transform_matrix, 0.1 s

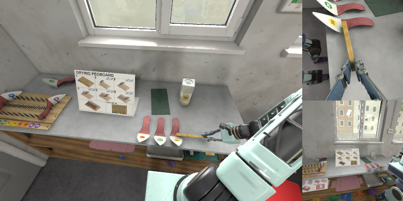R 362 -154 36, 21 54 -82, 97 -1 24, 13. Base. Head 6 49. Camera -2 143 757, 66 7 -75, 10 -99 0
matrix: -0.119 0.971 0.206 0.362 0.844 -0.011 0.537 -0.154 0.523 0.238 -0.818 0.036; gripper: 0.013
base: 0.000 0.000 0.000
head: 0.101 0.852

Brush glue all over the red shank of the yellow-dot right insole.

matrix: -0.118 0.972 0.206 0.362 0.844 -0.011 0.536 -0.146 0.523 0.237 -0.819 0.038; gripper: 0.009
head: 0.098 0.850
